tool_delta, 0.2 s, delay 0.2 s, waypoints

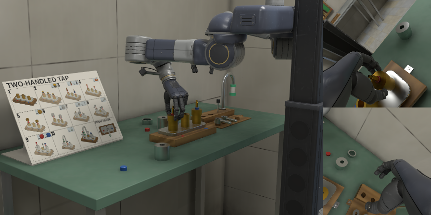R 179 234 1906, 0 100 0, -76 0 66, 68, tips 15 5 124, 24 88 126, 6 88 126, -10 40 66, -21 39 60. L 47 383 1679, 2 100 0, -50 1 86, 42, tips 17 -17 124, 24 -74 125, 6 -73 125, -10 -43 56, -22 -42 51. Base. Camera 487, 0 20 98, 100 0 0

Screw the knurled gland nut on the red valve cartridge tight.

R501500500500500500501t500500500i500500500m500500500r500499499l500500500 L501500501500500500506t499502500i500497500m500496500r500501502l500501501 B500500500
